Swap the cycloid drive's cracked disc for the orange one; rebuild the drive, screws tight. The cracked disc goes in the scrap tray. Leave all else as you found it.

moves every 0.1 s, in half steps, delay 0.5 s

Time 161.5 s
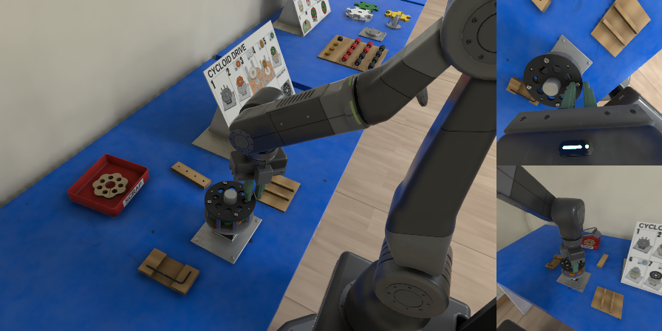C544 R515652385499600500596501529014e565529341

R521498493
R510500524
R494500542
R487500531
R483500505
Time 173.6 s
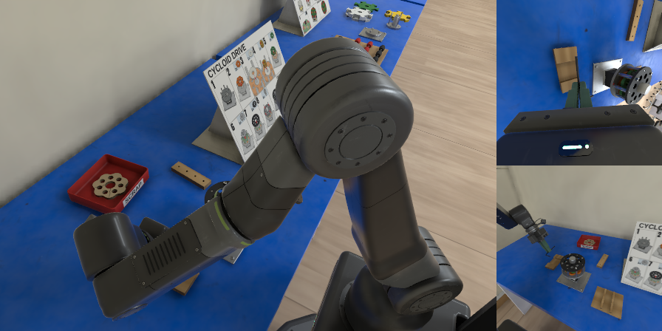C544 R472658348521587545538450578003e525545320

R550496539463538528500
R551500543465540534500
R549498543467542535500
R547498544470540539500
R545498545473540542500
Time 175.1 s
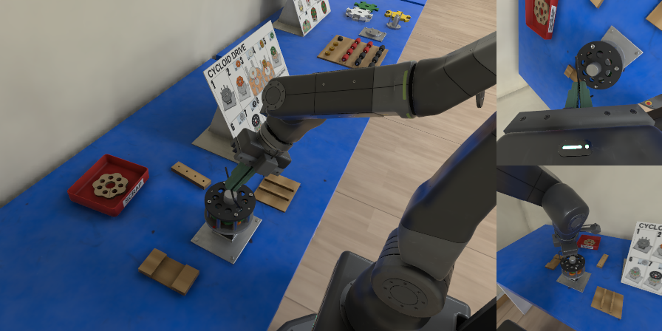C544 R503637378444582490581557515003e582527333

R513530521505514515500
R505526509502506506500
R500516500
hold
hold
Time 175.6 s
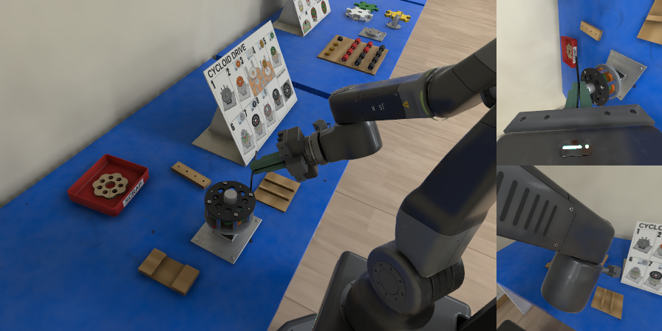C544 R514638392416553513552585491003e582527336

hold
hold
hold
hold
hold
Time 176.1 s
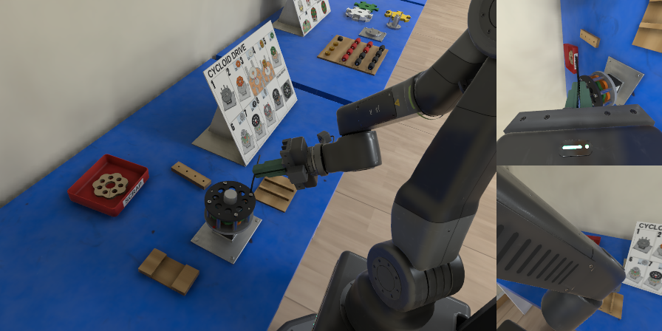C544 R516642394415549518548587490003e579528347

hold
R497500499
R497500497
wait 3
R499504498
R499508498
R499506498
R499504498501502502500
R503502497500510500500
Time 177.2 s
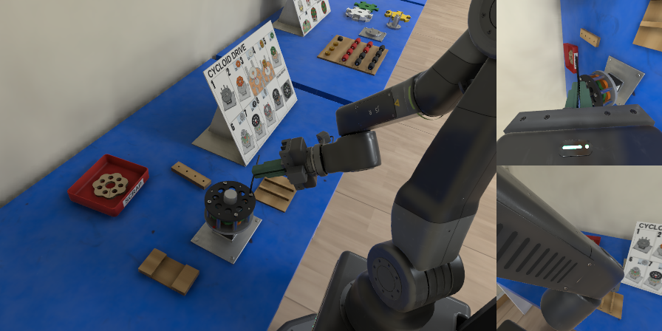C544 R515642394415549518548587490003e579528347

R505502496499516498500
R503502497501504497500
R499502498500488500500
R501502504500496500500
R504502505502512499500
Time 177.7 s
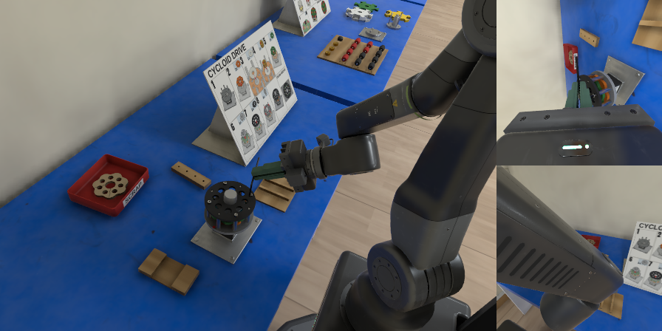C544 R515644394414548519547588489003e578528349

R499502503501504497500
R492502502501488497500
R494502500500496500500
R501502496500512500500
R500502494502498499500
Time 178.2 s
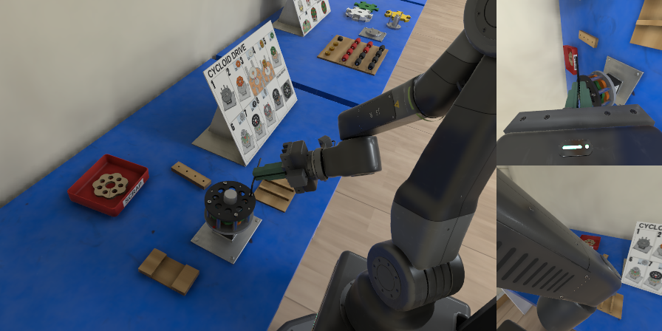C544 R516644394415548522546588487003e579528349

R494502495501474497500
R492504502499464498500
R490504503502462499500
R489502504502462499500
R486502502501464497500
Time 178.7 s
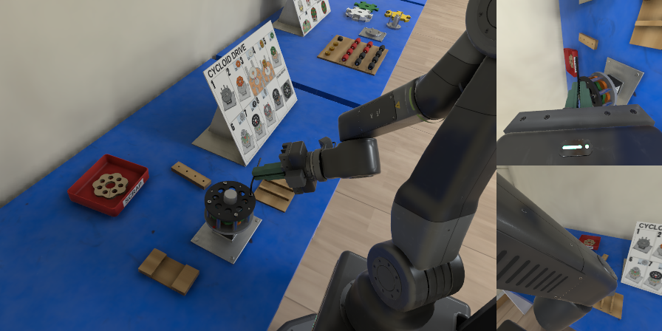C544 R515644394415548523546588487003e579528348

R487502498502464499500
R486502496502462499500
R488502495502462499500
R488502495502462499500
R487502493502462499500
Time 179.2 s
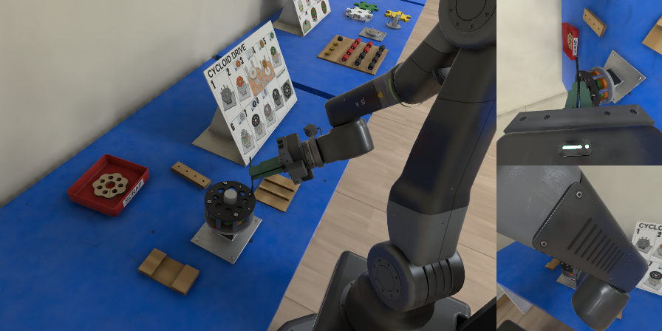C544 R513644394412548493548588503003e575530358

R489504493502462499500
R489504493503462501500
R491502490503462501500
R491502490504462501500
R493504492504468501500
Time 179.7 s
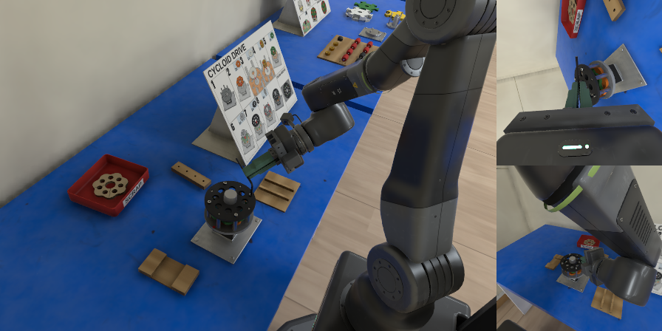C544 R510644393420548463544588519003e570534368

R497504497502490499500
R503504501502512499500
R505504503503518501500
R503504503503514501500
R502504499504508499500
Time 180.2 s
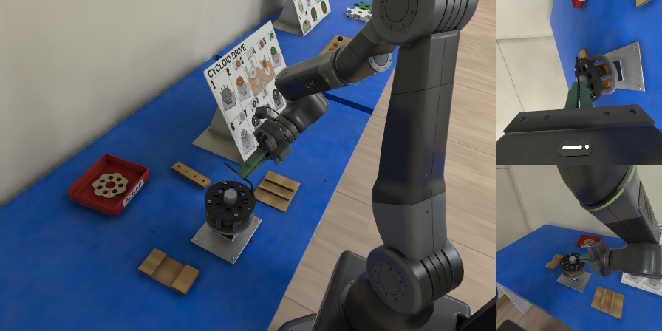C544 R507644391438548438534588534003e562538375

hold
hold
R499498498
R500494500502502499500
R503492501502512499500
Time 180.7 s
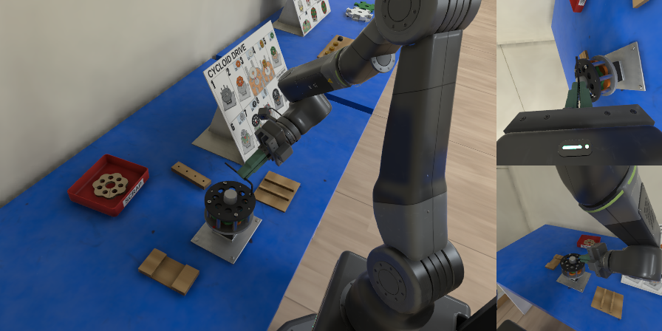C544 R508644392433547443537588530003e563538375

R507494502500526500500
R512498505501542502500
R515500508501552502500
R517498507500558500500
R519498507500560500500
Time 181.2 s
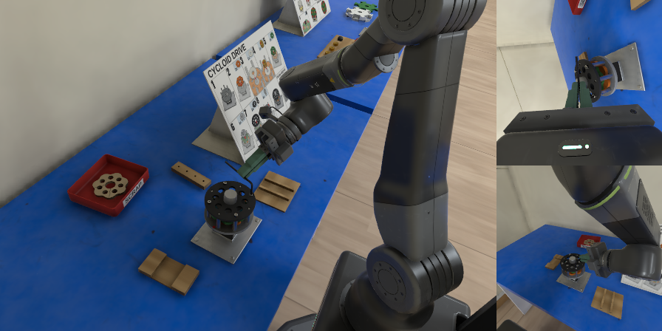C544 R508643392432549445538587531003e563537374

R520500502500560500500
R517500501500556500500
R515500500502544499500
R510500499499532498500
R504504501500516500500
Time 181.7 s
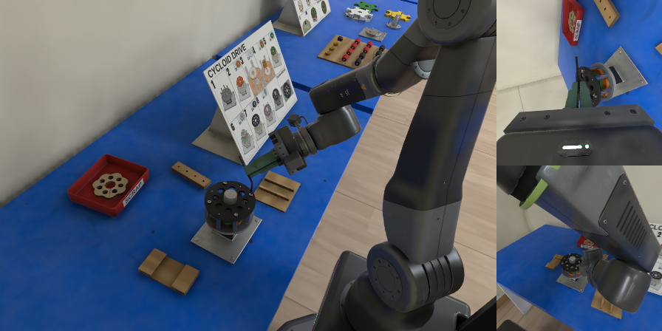C544 R511643394415548480547588511003e572532364

R500506500500504500500
hold
R499502498
hold
hold
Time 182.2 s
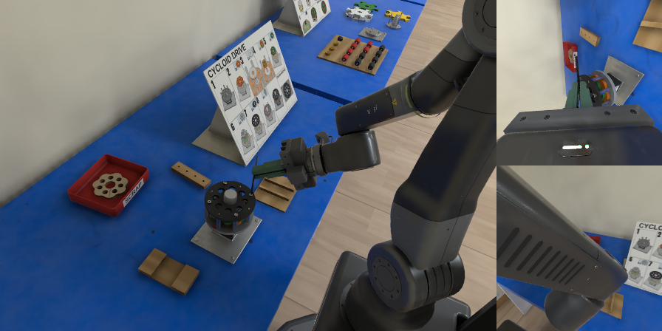C544 R515643394414548517548587490003e578528349

hold
R501498497506506498500
R503496495510514497500
R505496494508528498500
R509498495504540499500
R511500495500538500500
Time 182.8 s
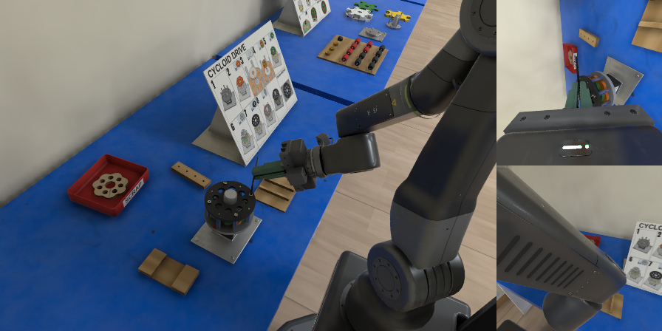C544 R515644395414548517547588490003e578528350

R507500496500526500500
R502502499500514500500
R502502499501506502500
R501502497500510500500
R503502495500516500500
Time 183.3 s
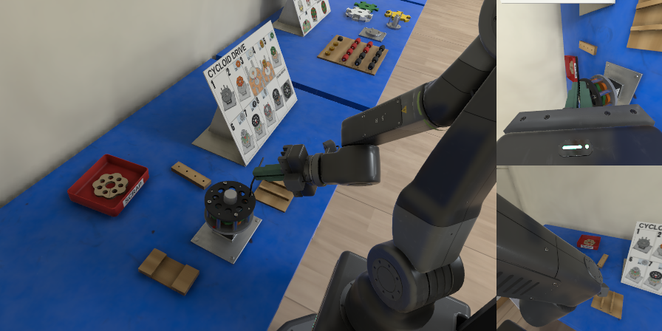C544 R516643394421548537546587485003e580527342

R501502496502502499500
R501502502501488497500
R501502504499498498500
R503502503499512498500
R499502503500502500500
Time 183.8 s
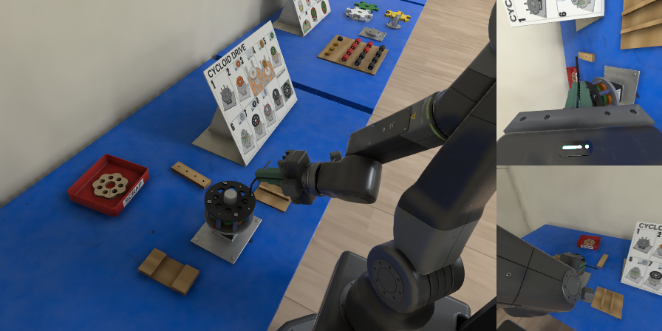C544 R518643393427548549542588477003e581527340

R490502503502486499500
R494502500501496497500
R501502496499510498500
R498502494500496500500
R494502500500474500500
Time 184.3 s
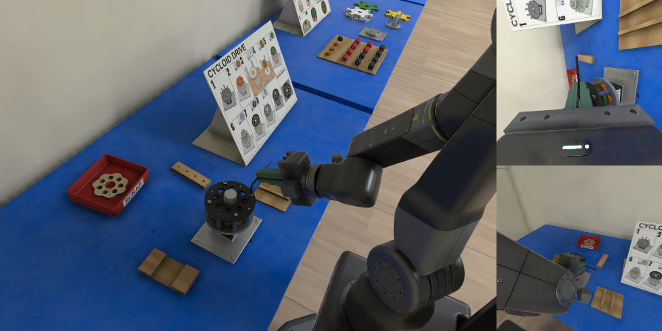C544 R518644393429548552541588475003e581527339

R492504507499464498500
R492504507501462497500
R489504505501462497500
R487504504501464497500
R486504502501462497500
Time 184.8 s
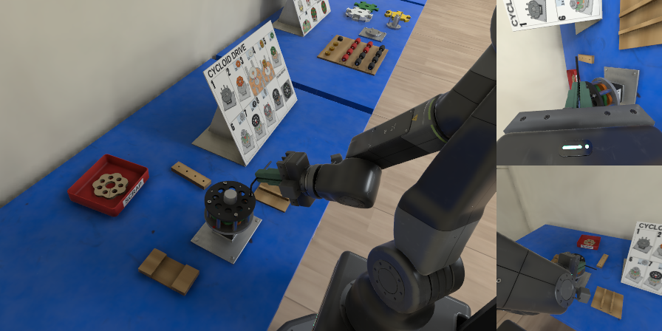C544 R518643393428548550542588477003e581527340

R487504500501462497500
R487504498502462499500
R487504498502462499500
R489504497502462499500
R488504495504462499500
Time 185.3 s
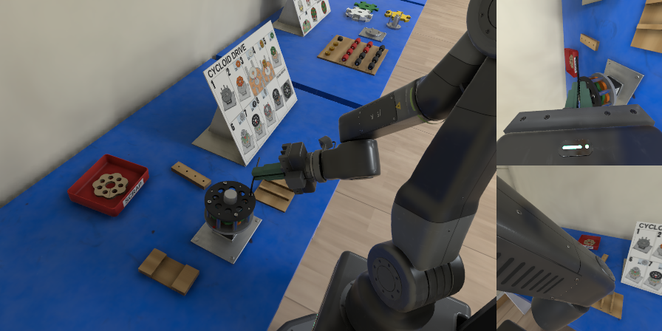C544 R515644394415548522547588492003e578528349

R488504495504462499500
R488504495504462499500
R490504495502462499500
R492504494502466499500
R497504497504490499500
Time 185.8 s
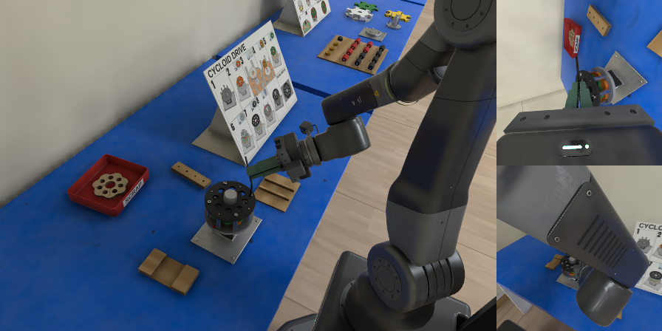C544 R512644394412547490547588509003e574531360

R502504499504512499500
R504504501504518499500
R504506501502514499500
R504506501501508497500
R502506499
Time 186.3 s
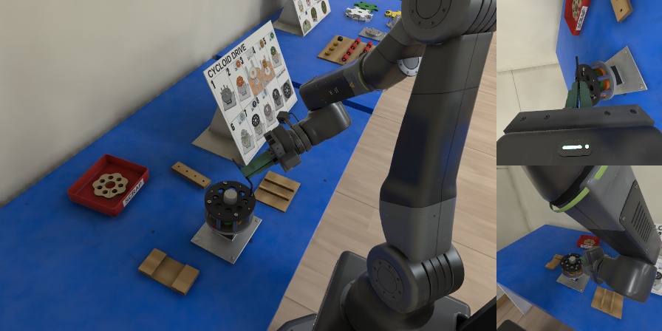C544 R509644393421547461541588524003e568534369

hold
hold
R499498498
R501494497502502499500
R504494501502512499500
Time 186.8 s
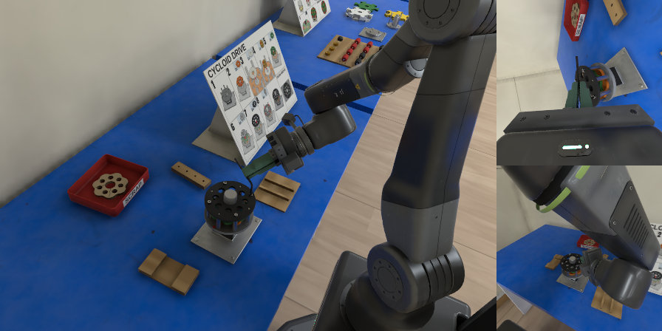C544 R510644393417547470543588520004e570533366

R507496502500524500500
R511498503500540500500
R516498503500554500500
R520498502500558500500
R521498500502560499500
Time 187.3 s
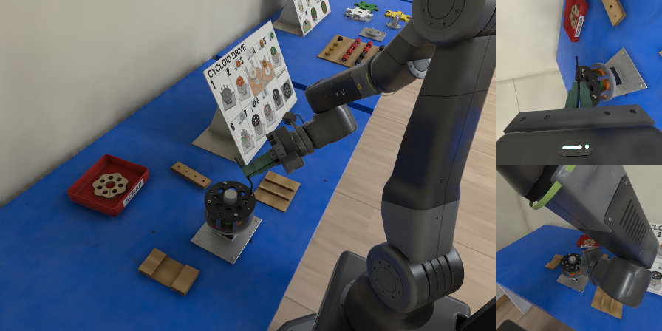C544 R510643393417548473544587520003e571533365

R518500498502560499500
R518500497500556500500
R514500498500544500500
R510500497501532502500
R506504498501516502500
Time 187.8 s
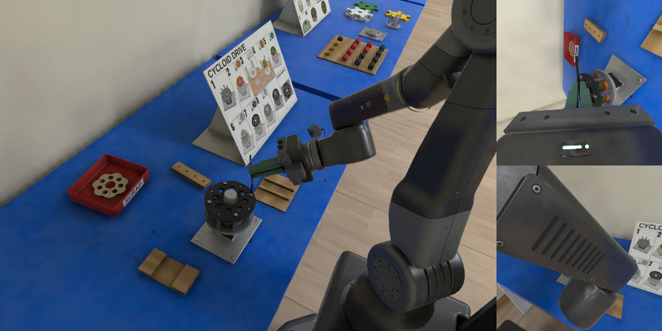C544 R514643394413548511548587499003e577529352

R502506499500504500500
hold
hold
hold
hold
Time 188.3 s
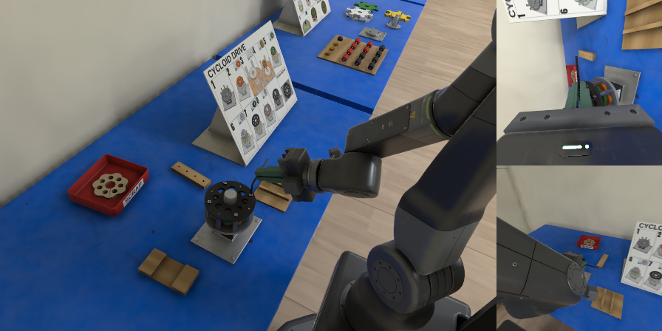C544 R518643394426548546544588479003e581527339

hold
R497498499504498499500
R496496499506494498500
R492496500504484499500
R490498503502474499500
R492502502500476500500
R494502502499484498500
R496502501499492498500
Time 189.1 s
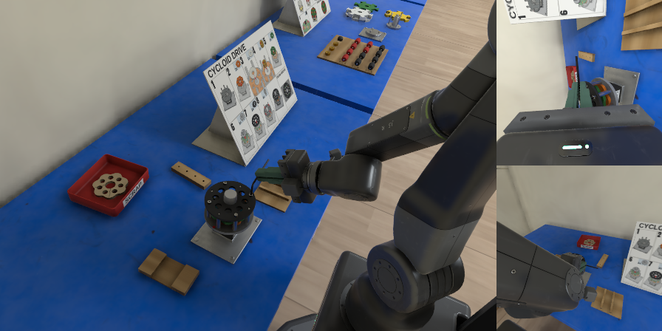C544 R518643394425548546544588481003e581527340

R499502498500498500500
R501502497500510500500
R503502497500518500500
R501500497500504500500
R499502498500488500500
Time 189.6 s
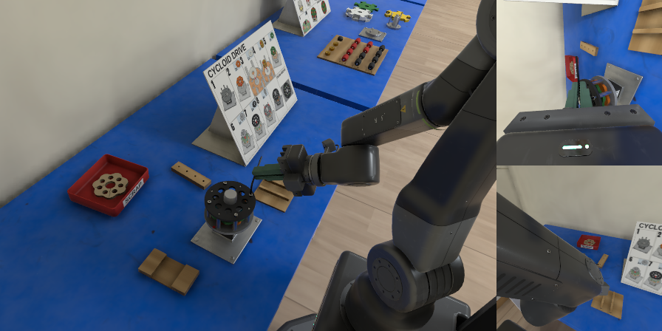C544 R516643394419548533548587490003e580527344

R503502501500498500500
R505502503499512498500
R499502503501502497500
R492502502502488499500
R494502502500498500500
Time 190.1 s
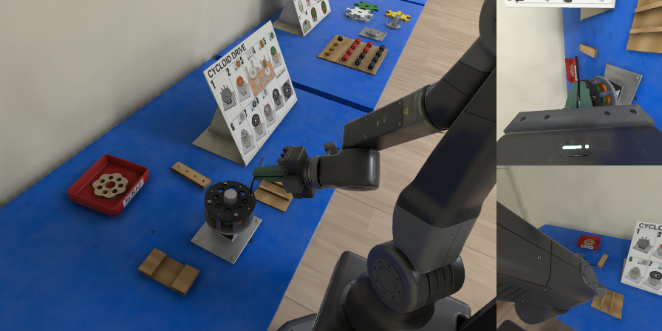C544 R516643394420548536547588488003e580527343

R501502497502512499500
R501500496502498499500
R495502497499476498500
R492504500499464498500
R490502501499462498500
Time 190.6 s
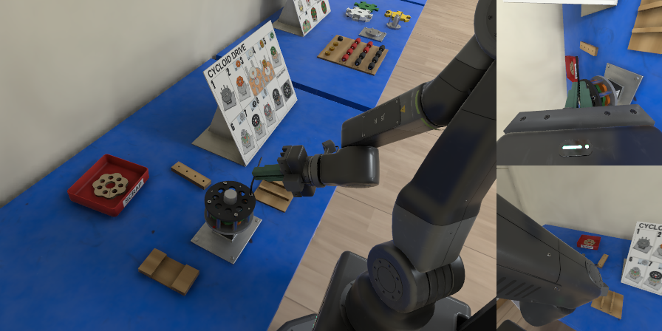C544 R516644394419547534547588489003e579527345

R488502502499462498500
R487502500502464499500
R487502498502464499500
R486502496502462499500
R488500495503462501500
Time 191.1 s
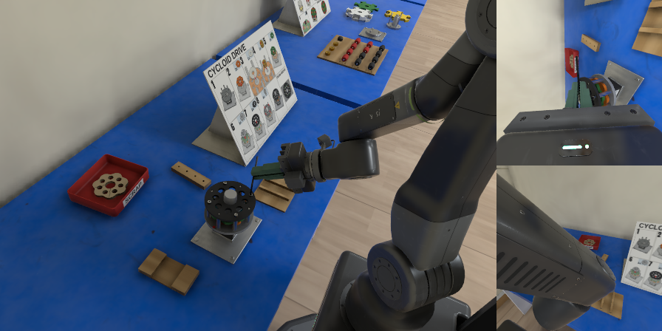C544 R515644394415547521548588496003e578528348

R488500495501464502500
R488500495500464500500
R489500493502464499500
R489500493503464501500
R491500492501464502500
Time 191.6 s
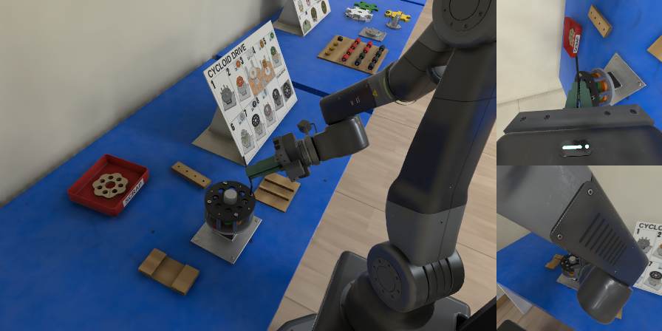C544 R511644394413548490547587514003e574530359

R491500490501464502500
R491500490503468501500
R497500497502490499500
R503500501502514499500
R505500503503520501500
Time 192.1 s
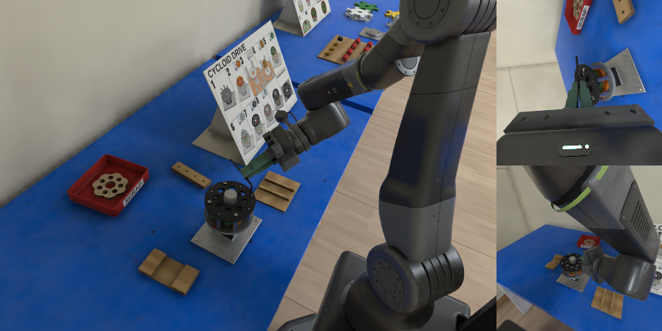C544 R509644392422548460539588529003e568534369

R503500503501516502500
R503502501500508500500
hold
R499500498
hold
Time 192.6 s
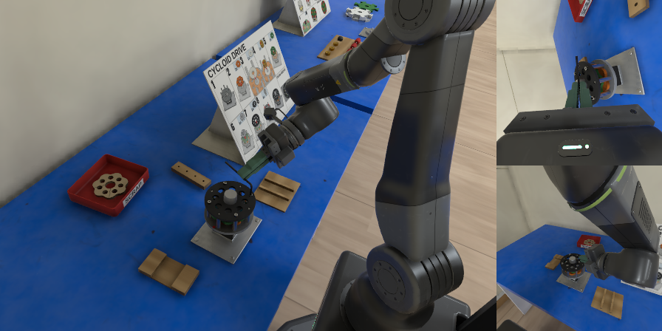C544 R508644392427548452536587533003e565536372

hold
R499500498502500499521
hold
hold
hold
hold
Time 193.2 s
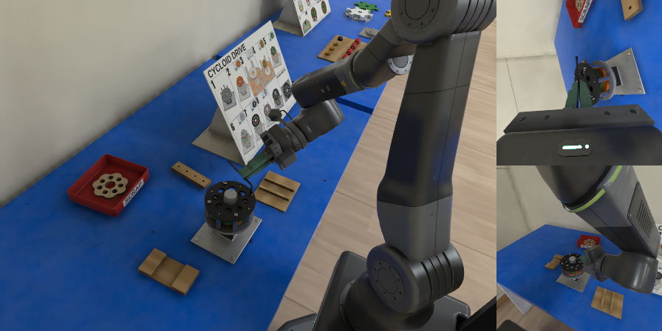C544 R508644392424548456537588531003e566535371

hold
R499500498500492492500
R499502496499478475500
R499504496502476460500
R499506496512486452500
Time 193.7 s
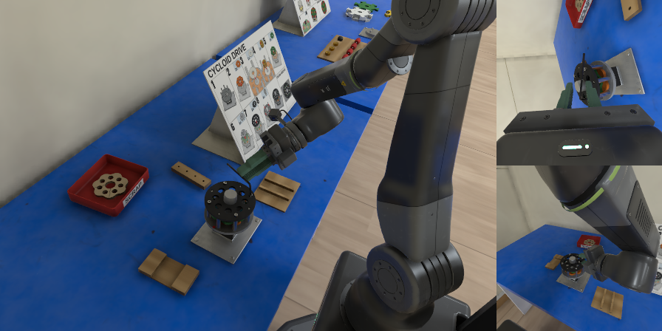C544 R508644392424548456537587531024e566535371

R500506494520494450500
R502506493524496450500
R506506492527494452500
R511506488531494453500
R515504487534494454500
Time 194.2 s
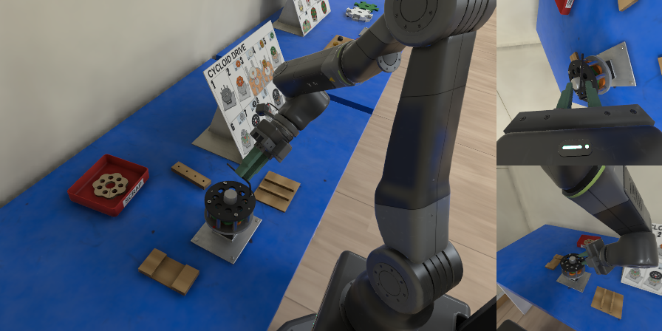C544 R508645392443564448551577538024e563535368

R516502484535492458500
R515502487532492463500
R513502490525494471500
R508502493514496483476
hold
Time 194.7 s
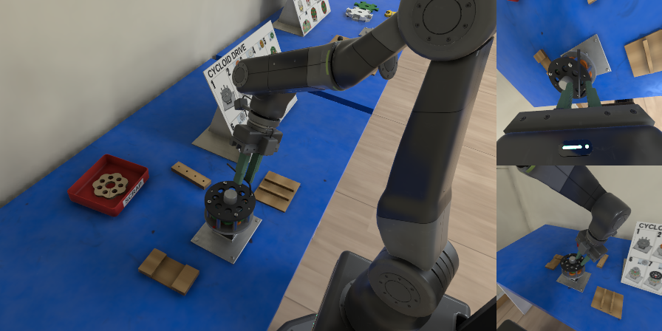C544 R510647390483593467575534556024e561531354

R502500499502500499500
hold
hold
hold
hold
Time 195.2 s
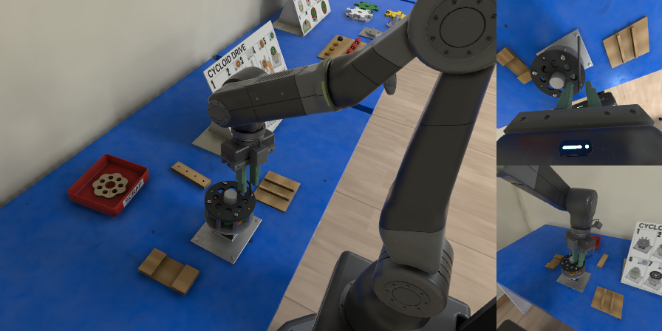C544 R512648387509599488576500565024e560530346

hold
R503498497512500511500
R505496494523500520500
R505494494517500514500
R503492497
R502490499
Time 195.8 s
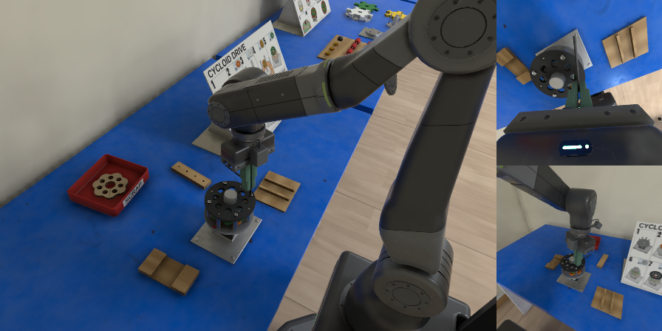C544 R512648387509599489577500564004e560530346

R500490500500498500500
R499494498500490500500
R499498498500476500500
R499498498500454500500
R499498496500432500500
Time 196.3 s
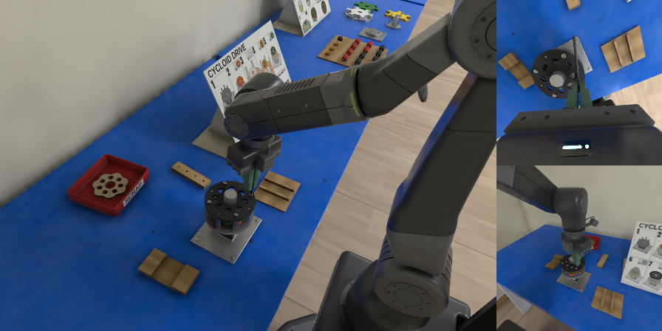C544 R513646387500600500577500564004e567528341

R498500494500416500500
R498500494500404500500
R500500494500398500500
R502498493500396500500
R503498495500396500500
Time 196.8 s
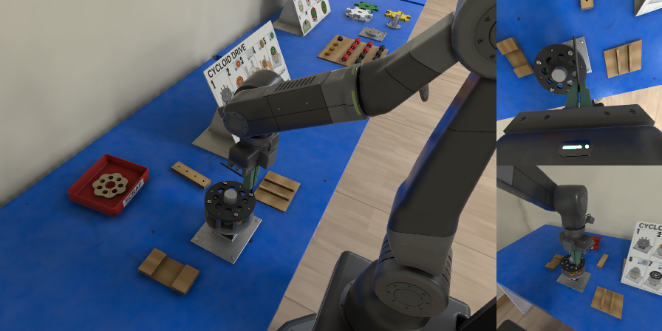C544 R513645386500600500557500582004e568528340

R503500495500398500500
R505500494500398500500
R505500496501396502500
R505500496501396502500
R508498498500398500500
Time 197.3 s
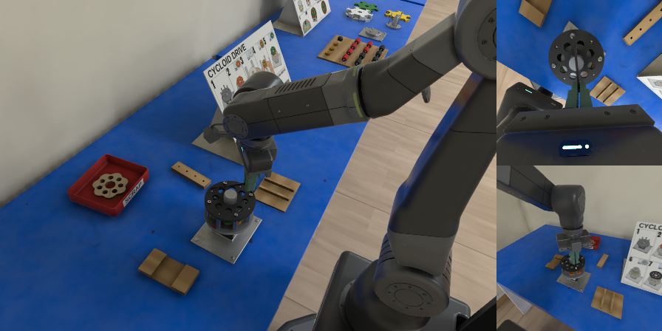C544 R513645385500600500466500594004e568528340

R508498498500398500500
R506500500500400500500
R504500501500414500500
R504500501500430500500
R503504501500454500500
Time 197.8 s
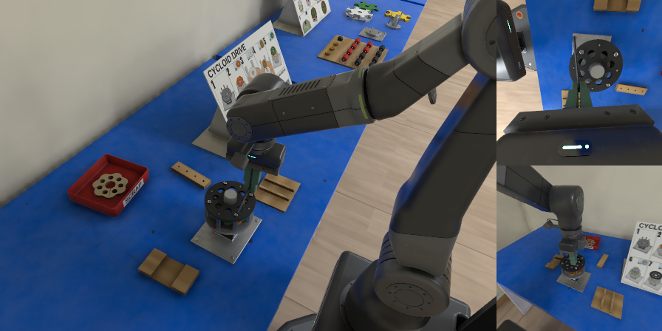C544 R514645384500600500403500524004e569528339

R503506501500476500500
R502504499500490500500
hold
R500500500
hold
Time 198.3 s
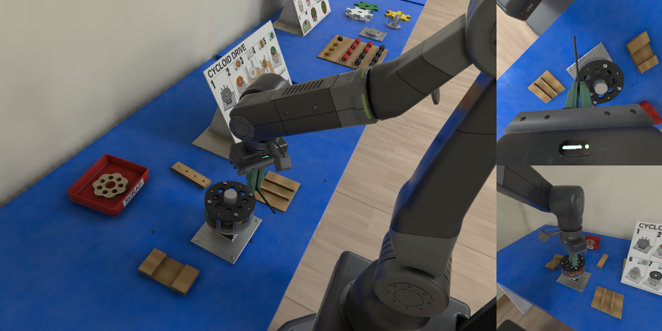C544 R515645384500600500415500447004e570528339

hold
hold
R500502500
hold
R500502500
